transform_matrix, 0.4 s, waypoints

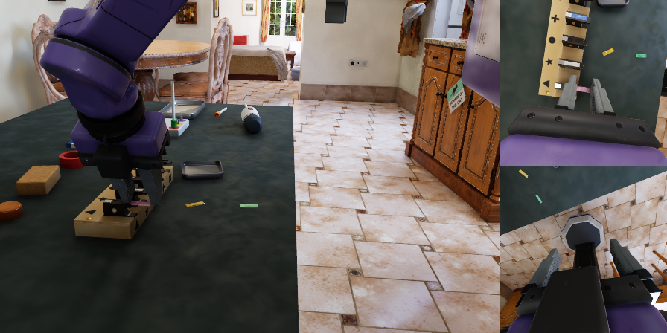R 353 -63 281, 0 0 -100, 0 -100 0, 94. L 575 211 58, 6 -49 -87, -99 -13 0, 27. Camera 318 694 284, 21 -92 -34, -97 -23 2
right matrix: 1.000 0.001 0.000 0.353 0.001 -1.000 0.000 -0.063 0.000 0.000 -1.000 0.281; gripper: 0.094
left matrix: 0.117 -0.991 0.060 0.575 -0.864 -0.131 -0.485 0.211 0.489 0.004 -0.872 0.058; gripper: 0.027

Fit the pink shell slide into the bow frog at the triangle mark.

left matrix: 0.117 -0.991 0.060 0.582 -0.864 -0.132 -0.486 0.212 0.489 0.005 -0.872 0.058; gripper: 0.025
